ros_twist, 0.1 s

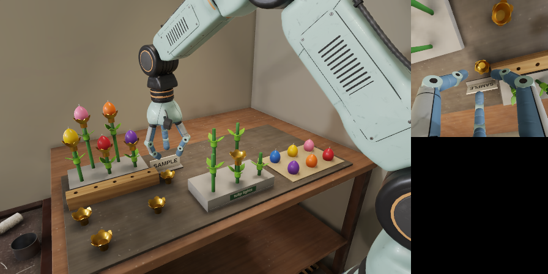R 525 -37 117, 0 -1 -100, 93 38 -1, 49, tips 0 -32 146, 28 16 146, -28 16 146. Base. Camera 31 407 452, 57 -71 -41, -79 -62 -2

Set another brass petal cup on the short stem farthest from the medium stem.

twist: {linear: {x: 0.015, y: 0.011, z: -0.136}, angular: {x: 0.00, y: 0.00, z: 0.00}}
gripper: {position: 0.049}
thumb: {thumb_x: 0.000, thumb_y: 0.000, thumb_z: 0.000}
index: {index_x: 0.000, index_y: 0.000, index_z: 0.000}
middle: {middle_x: 0.000, middle_y: 0.000, middle_z: 0.000}
cmd_vel: {linear: {x: 0.000, y: 0.000}, angular: {z: 0.00}}
